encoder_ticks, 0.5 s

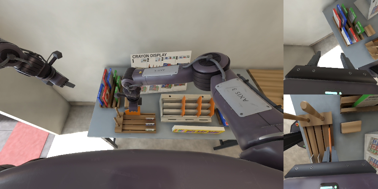R joints 81 -1 -114 74 -65 -2 77, 441 47 109, -1 0 -100, 100 -2 -1, 3. L joints 100 80 -105 107 -65 -10 80, 512 398 290, 38 1 -93, -53 -82 -22, 66. Torso joints 873. Base. Head 0 57. Camera 126 4 770, 54 0 -84, 0 -100 0
2964,2039,755,2884,1309,2021,2922,3,3189,2955,855,3266,1310,1933,2964,66,873,0,0,2048,2049,2699

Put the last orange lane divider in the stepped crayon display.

3071,2109,783,3010,1265,2071,2849,0,3190,2955,857,3266,1307,1934,2965,66,872,0,0,2048,2049,2699
